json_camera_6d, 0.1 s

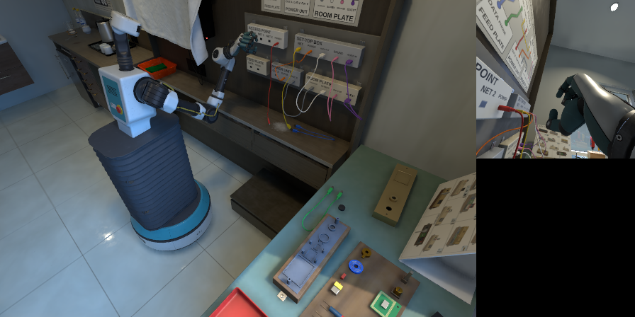R 96 -539 1225, 94 28 -18, -2 -48 -88, 15, tips 17 26 106, 17 68 108, 6 43 74, -10 40 66, -21 39 59. Base. Camera 1643, -7 -73 -68
{"arm": {"position": [0.096, -0.539, 1.225], "rotation": [0.332, -0.829, 0.449, -0.019, -0.482, -0.876], "gripper": 0.015, "thumb": [0.017, 0.026, 0.106], "index": [0.017, 0.068, 0.108], "middle": [0.006, 0.043, 0.074], "ring": [-0.010, 0.040, 0.066], "little": [-0.021, 0.039, 0.059]}, "base": [0.000, 0.000, 0.000]}

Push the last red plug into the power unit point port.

{"arm": {"position": [0.099, -0.536, 1.224], "rotation": [0.333, -0.829, 0.449, -0.020, -0.482, -0.876], "gripper": 0.016, "thumb": [0.017, 0.026, 0.106], "index": [0.017, 0.068, 0.108], "middle": [0.006, 0.043, 0.074], "ring": [-0.010, 0.040, 0.065], "little": [-0.022, 0.040, 0.059]}, "base": [0.000, 0.012, 0.000]}
